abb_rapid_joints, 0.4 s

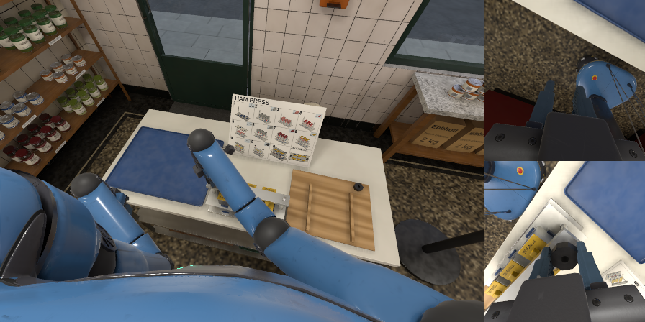R joints -49 33 77 0 -110 -90, 433 196 1064, 0 0 -100, 65 76 0, 36. L joints 56 0 110 0 -110 -43, 274 504 983, 0 0 -100, 23 -97 0, 30. Torso joints 831. Base. Camera 99 14 1744, 54 10 -84, 19 -98 0
T_ROB_R: MoveAbsJ [-49.4,33.4,76.8,0.1,-110.0,-89.9], vmax, fine, tool0;
T_ROB_R: g_MoveTo 36.2;
T_ROB_L: MoveAbsJ [56.1,-0.2,110.2,0.0,-109.9,-42.8], vmax, fine, tool0;
T_ROB_L: g_MoveTo 30.0;
Set_torso [831.1];
Set_base [0.0,0.0,0.0];

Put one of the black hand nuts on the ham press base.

T_ROB_R: MoveAbsJ [-49.3,33.0,75.6,0.1,-108.4,-89.9], vmax, fine, tool0;
T_ROB_R: g_MoveTo 25.8;
Set_base [-0.2,0.1,0.0];
